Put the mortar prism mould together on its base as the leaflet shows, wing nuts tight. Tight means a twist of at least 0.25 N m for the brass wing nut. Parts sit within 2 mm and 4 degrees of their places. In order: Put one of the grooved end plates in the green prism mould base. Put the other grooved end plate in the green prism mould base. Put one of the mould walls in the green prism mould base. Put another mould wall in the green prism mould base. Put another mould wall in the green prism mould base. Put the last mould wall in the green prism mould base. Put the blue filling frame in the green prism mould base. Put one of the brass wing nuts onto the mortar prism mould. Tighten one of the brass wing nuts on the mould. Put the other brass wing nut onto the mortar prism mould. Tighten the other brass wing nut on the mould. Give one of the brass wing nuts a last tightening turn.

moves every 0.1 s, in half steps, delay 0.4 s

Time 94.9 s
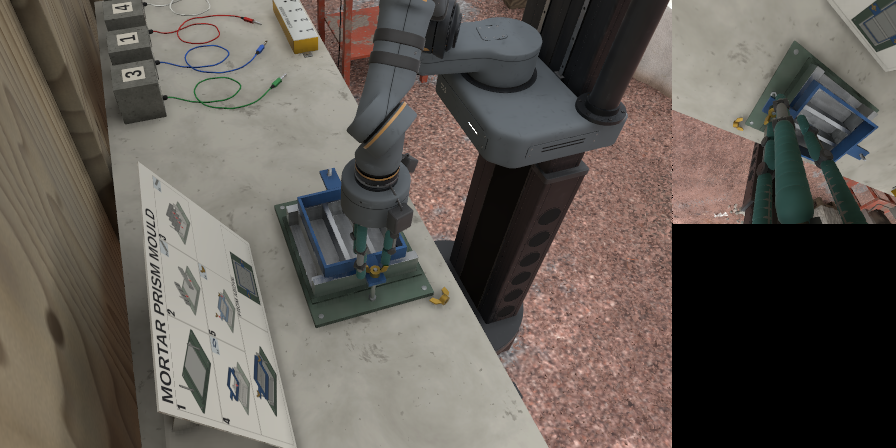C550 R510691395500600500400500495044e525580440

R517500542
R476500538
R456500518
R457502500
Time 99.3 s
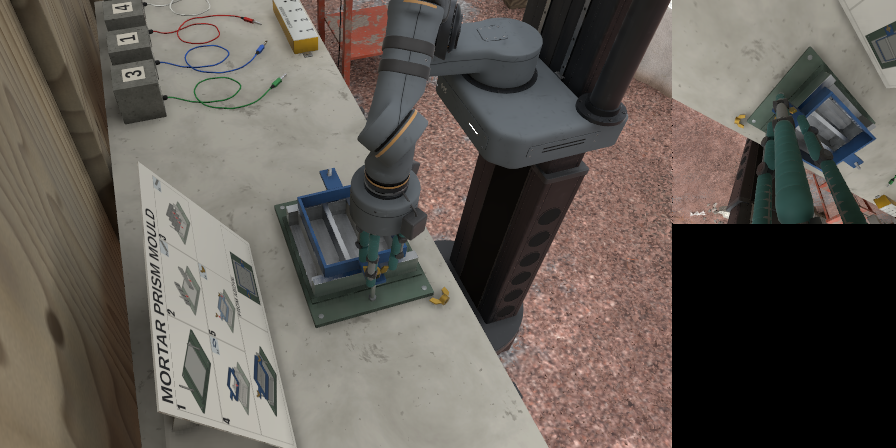C550 R513692393499600500402499481044e527581438

R500488500
R506472501
R526458501
R554454501
R586466500500502500500
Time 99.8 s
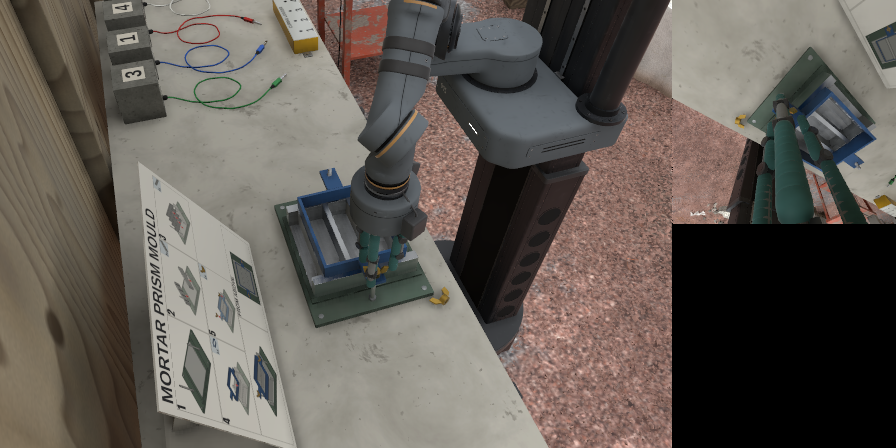C550 R513692393499600500402499481044e527581438

R607486498
R610504499502502499500
R597518499502502499500
R563544500
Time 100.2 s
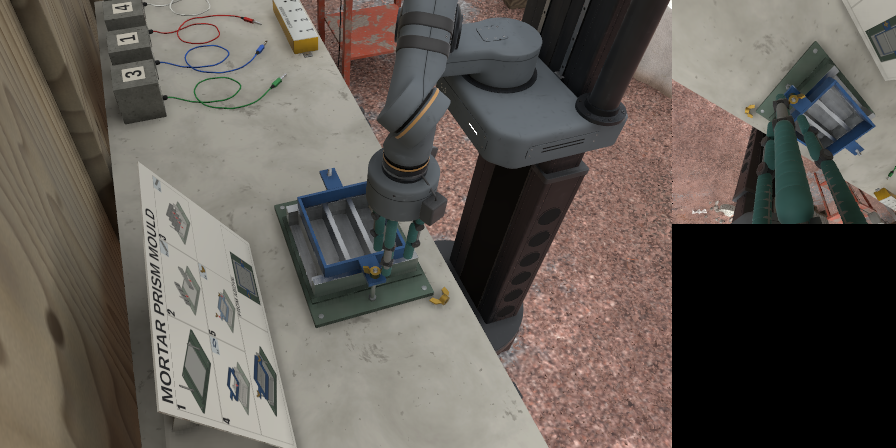C550 R521683393499600499402499481044e530577441

R528568501
R507580500e503538468
R500578500e500542470
R497558500
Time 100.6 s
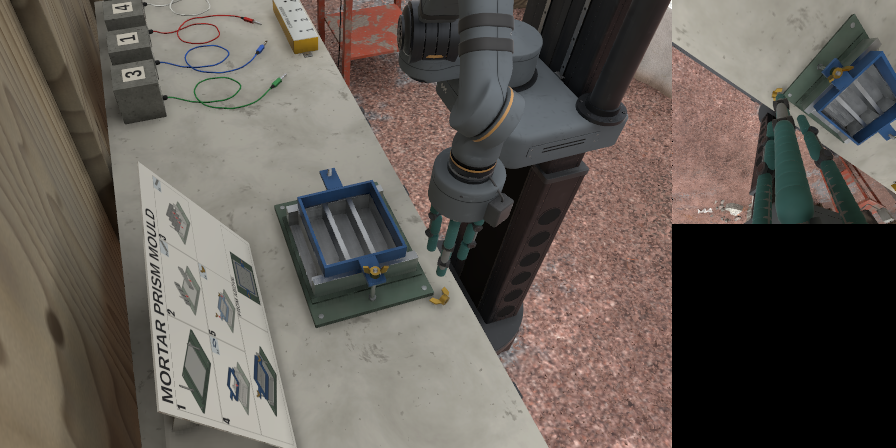C550 R544687393499600500401499483044e543576439

R497538500
R500518500
hold
R500500500
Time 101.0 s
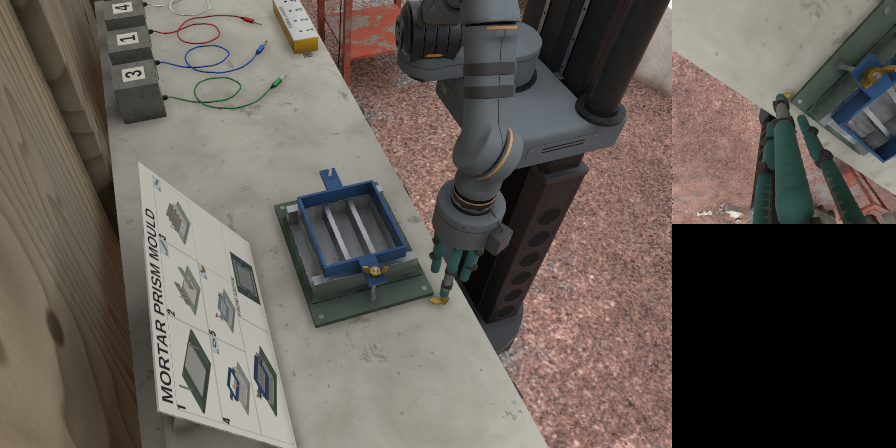C550 R545701393499600501401499483044e544582433

hold
hold
hold
R498500501
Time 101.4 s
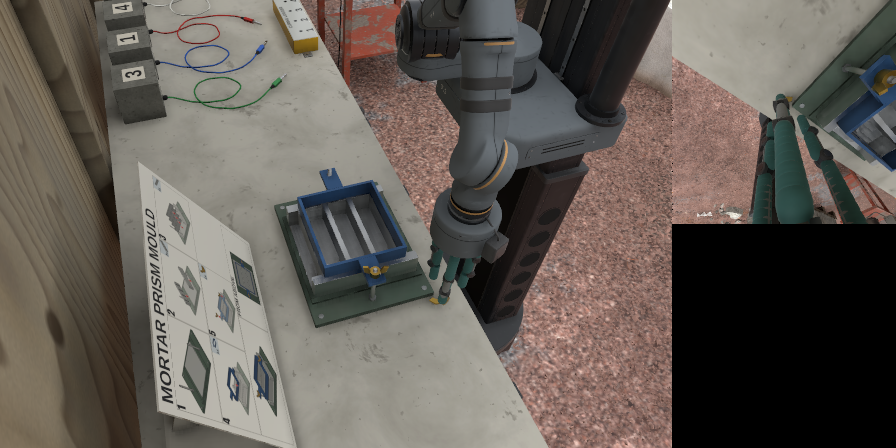C550 R545705393500600500401500483044e543585430

R497500502
hold
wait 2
R503506498508500507480
R508514497515498513500
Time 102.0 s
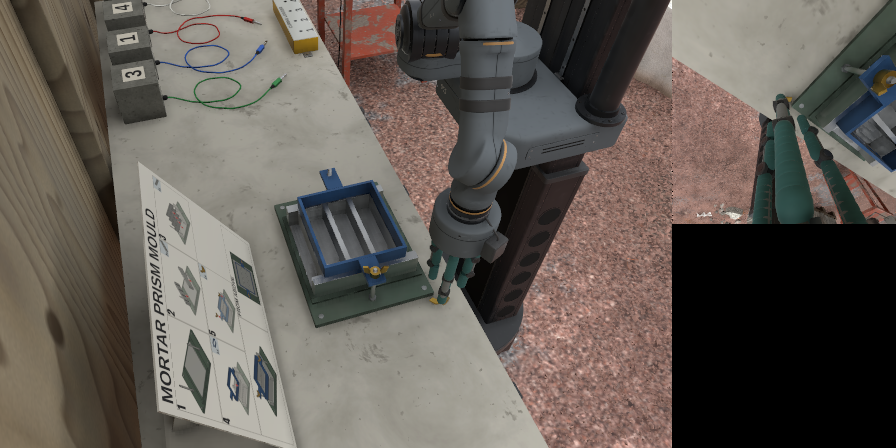C550 R545705393500600500401500483044e543585430

R511522491523496520500
R511526491525496523500
R508528494519498518500
R504530499510500510500
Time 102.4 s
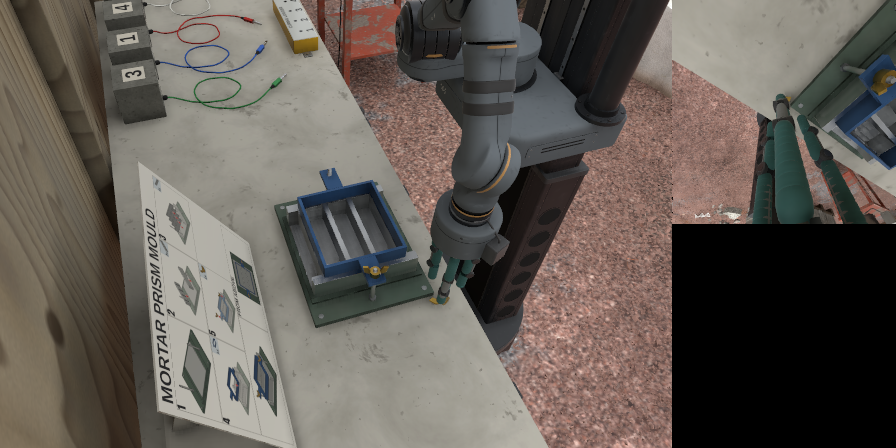C550 R545706393495600506402496482040e546587426

R500526503502500503500
R499522498
R507514492
R515504483
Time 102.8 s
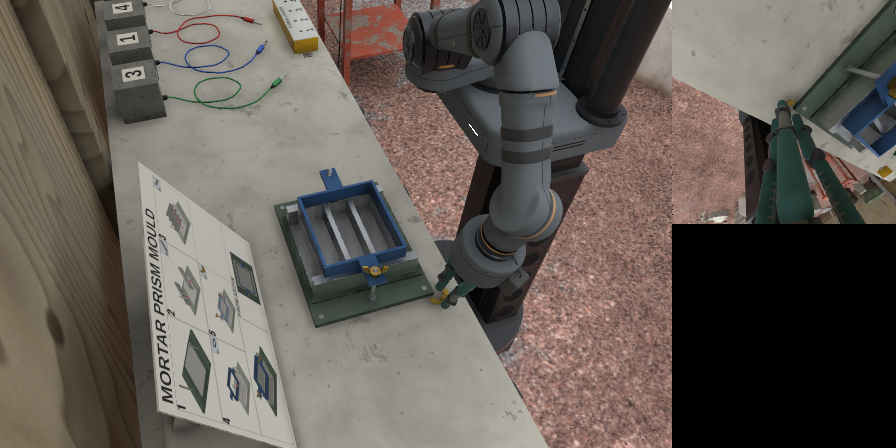C550 R547711391483597519403487480024e553594416

R520500480
R519500478
R517500479
R515498481
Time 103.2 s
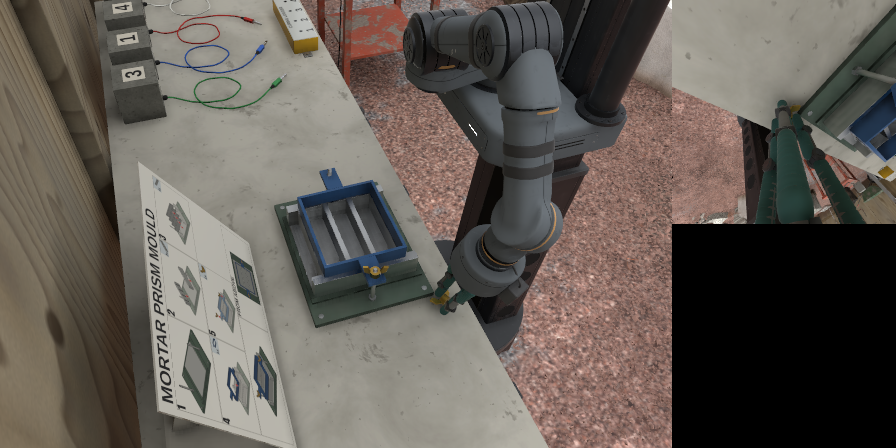C550 R548715391483596520403487480024e554598412

R510490490
R502480499
R495470504494508495500
R492464503486520488520
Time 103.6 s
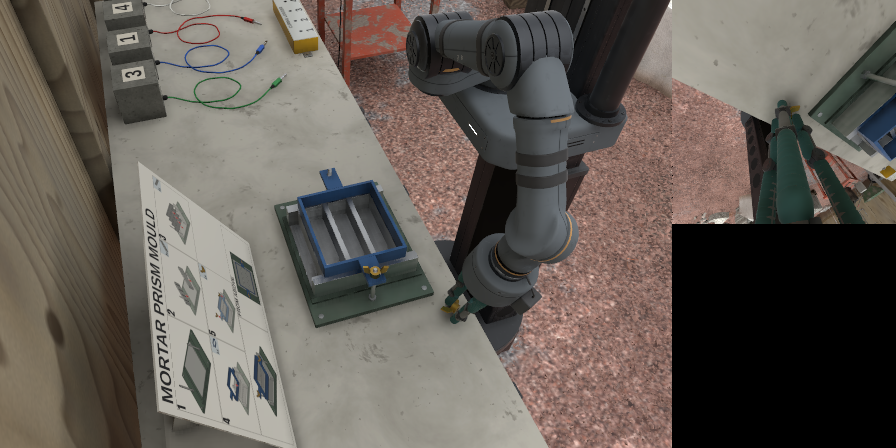C550 R552715386483597520403487480024e557599410

R490466503478530484500
R488472501474534482500
R491482502478528484500
R494490502486518491500
